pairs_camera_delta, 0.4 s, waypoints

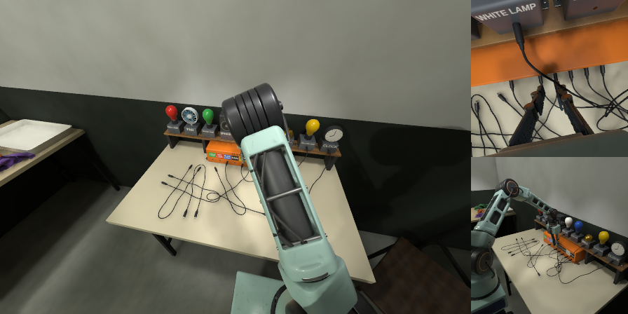R 61 16 849, 2 59 80, 99 7 -8, 26. Base. Camera 1512, 0 -73 -68

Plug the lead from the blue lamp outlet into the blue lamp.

position x=-76 y=-65 z=-55 rotation rx=-0.1 ry=-9.2 rz=-8.7 | base forward=+0 left=+0 turn_left=+0.0
